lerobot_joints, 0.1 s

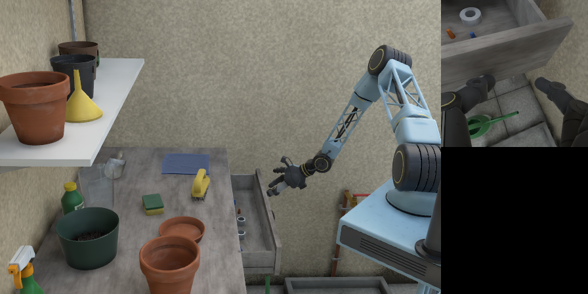R joints 55 64 23 111 117 28 -95, 723 -244 52, 71 28 -64, 37 -93 1, 61, tips 0 -42 176, 30 124 157, 0 43 178, -30 125 157. Torso joints 552. Camera -247 1177 993, 61 -68 -40, -74 -68 2
{"j1.pos": 54.5, "j2.pos": 64.1, "j3.pos": 23.2, "j4.pos": 111.1, "j5.pos": 117.1, "j6.pos": 28.4, "j7.pos": -95.3, "grip.pos": 40, "thumb_x.pos": 0.0, "thumb_y.pos": -41.8, "thumb_z.pos": 175.8, "index_x.pos": 30.3, "index_y.pos": 124.5, "index_z.pos": 157.1, "middle_x.pos": 0.0, "middle_y.pos": 42.7, "middle_z.pos": 178.0, "ring_x.pos": -30.3, "ring_y.pos": 124.5, "ring_z.pos": 156.8, "t1.pos": 552.5}

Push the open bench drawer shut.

{"j1.pos": 54.0, "j2.pos": 69.3, "j3.pos": 26.7, "j4.pos": 107.1, "j5.pos": 112.7, "j6.pos": 33.0, "j7.pos": -95.4, "grip.pos": 47, "thumb_x.pos": 0.0, "thumb_y.pos": -51.8, "thumb_z.pos": 176.8, "index_x.pos": 30.3, "index_y.pos": 124.6, "index_z.pos": 157.7, "middle_x.pos": 0.0, "middle_y.pos": 43.4, "middle_z.pos": 178.0, "ring_x.pos": -30.3, "ring_y.pos": 123.7, "ring_z.pos": 157.6, "t1.pos": 552.7}
